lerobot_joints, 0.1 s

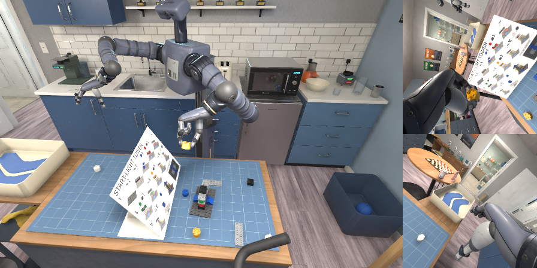R joints 104 7 -101 90 58 -100 111, 589 -2 372, 19 -11 -98, 85 -49 21, 96, tips 15 -12 123, 21 106 124, 4 106 125, -13 107 122, -28 104 102. L joints -23 60 63 105 93 -86 -68, 389 563 387, 44 27 -86, -61 79 -7, 14, tips 14 -27 124, 15 -66 125, 7 -45 63, -10 -43 56, -22 -42 51. Torso joints 903. Base. Camera 678 1050 819, -48 -66 -57, -81 59 -1
{"right_j1.pos": 104.4, "right_j2.pos": 6.8, "right_j3.pos": -100.6, "right_j4.pos": 90.4, "right_j5.pos": 58.4, "right_j6.pos": -99.9, "right_j7.pos": 110.6, "right_grip.pos": 100, "right_thumb_x.pos": 14.9, "right_thumb_y.pos": -12.1, "right_thumb_z.pos": 123.1, "right_index_x.pos": 21.1, "right_index_y.pos": 105.7, "right_index_z.pos": 124.2, "right_middle_x.pos": 4.0, "right_middle_y.pos": 106.3, "right_middle_z.pos": 125.3, "right_ring_x.pos": -12.5, "right_ring_y.pos": 106.7, "right_ring_z.pos": 121.6, "right_little_x.pos": -28.2, "right_little_y.pos": 104.4, "right_little_z.pos": 102.2, "left_j1.pos": -22.7, "left_j2.pos": 60.1, "left_j3.pos": 63.2, "left_j4.pos": 105.2, "left_j5.pos": 93.0, "left_j6.pos": -86.2, "left_j7.pos": -68.0, "left_grip.pos": 15, "left_thumb_x.pos": 14.1, "left_thumb_y.pos": -26.7, "left_thumb_z.pos": 123.9, "left_index_x.pos": 14.8, "left_index_y.pos": -66.1, "left_index_z.pos": 125.1, "left_middle_x.pos": 6.7, "left_middle_y.pos": -45.1, "left_middle_z.pos": 62.8, "left_ring_x.pos": -9.9, "left_ring_y.pos": -42.7, "left_ring_z.pos": 56.2, "left_little_x.pos": -21.9, "left_little_y.pos": -42.0, "left_little_z.pos": 50.9, "t1.pos": 903.0, "forward.pos": 0.0, "left.pos": 0.0, "turn_left.pos": 0.0}

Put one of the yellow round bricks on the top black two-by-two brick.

{"right_j1.pos": 104.4, "right_j2.pos": 6.8, "right_j3.pos": -100.6, "right_j4.pos": 90.4, "right_j5.pos": 58.4, "right_j6.pos": -99.9, "right_j7.pos": 110.6, "right_grip.pos": 100, "right_thumb_x.pos": 14.9, "right_thumb_y.pos": -12.0, "right_thumb_z.pos": 123.1, "right_index_x.pos": 21.1, "right_index_y.pos": 105.6, "right_index_z.pos": 124.3, "right_middle_x.pos": 3.9, "right_middle_y.pos": 106.3, "right_middle_z.pos": 125.3, "right_ring_x.pos": -12.6, "right_ring_y.pos": 106.7, "right_ring_z.pos": 121.6, "right_little_x.pos": -28.2, "right_little_y.pos": 104.3, "right_little_z.pos": 102.2, "left_j1.pos": -26.0, "left_j2.pos": 58.5, "left_j3.pos": 59.0, "left_j4.pos": 100.5, "left_j5.pos": 93.7, "left_j6.pos": -85.9, "left_j7.pos": -70.7, "left_grip.pos": 0, "left_thumb_x.pos": 18.3, "left_thumb_y.pos": -64.5, "left_thumb_z.pos": 107.0, "left_index_x.pos": 22.3, "left_index_y.pos": -29.0, "left_index_z.pos": 107.1, "left_middle_x.pos": 6.7, "left_middle_y.pos": -44.3, "left_middle_z.pos": 63.3, "left_ring_x.pos": -10.0, "left_ring_y.pos": -42.9, "left_ring_z.pos": 56.1, "left_little_x.pos": -21.2, "left_little_y.pos": -41.2, "left_little_z.pos": 51.6, "t1.pos": 902.5, "forward.pos": 0.1, "left.pos": 0.0, "turn_left.pos": 0.0}
